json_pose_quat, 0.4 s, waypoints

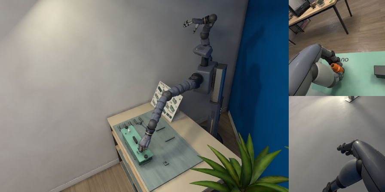R 220 0 825, 68 8 -73, 59 53 61, 96, tips 15 -12 123, 21 106 124, 4 106 125, -13 107 122, -28 104 102. L 231 940 111, 15 11 -98, 3 -99 -11, 11, tips 15 -34 124, 24 -60 125, 5 -61 125, -10 -42 56, -22 -42 51. Base. Camera -393 1673 1219, 50 -68 -53, -84 -54 -10
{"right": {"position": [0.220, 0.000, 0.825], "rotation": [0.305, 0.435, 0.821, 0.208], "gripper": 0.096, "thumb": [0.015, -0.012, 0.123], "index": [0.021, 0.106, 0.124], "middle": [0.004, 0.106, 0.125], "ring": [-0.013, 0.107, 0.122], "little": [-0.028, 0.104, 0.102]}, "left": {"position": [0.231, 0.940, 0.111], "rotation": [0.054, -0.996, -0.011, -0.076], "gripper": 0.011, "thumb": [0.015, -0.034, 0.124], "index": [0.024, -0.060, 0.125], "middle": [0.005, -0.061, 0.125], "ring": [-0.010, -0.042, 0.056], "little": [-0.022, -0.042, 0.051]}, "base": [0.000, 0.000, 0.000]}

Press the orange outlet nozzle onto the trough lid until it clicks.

{"right": {"position": [0.222, 0.008, 0.825], "rotation": [0.305, 0.434, 0.822, 0.206]}, "left": {"position": [0.231, 0.942, 0.096], "rotation": [0.047, -0.996, -0.010, -0.074], "gripper": 0.001, "thumb": [0.018, -0.058, 0.114], "index": [0.021, -0.047, 0.120], "middle": [0.005, -0.049, 0.120], "little": [-0.021, -0.041, 0.052]}}
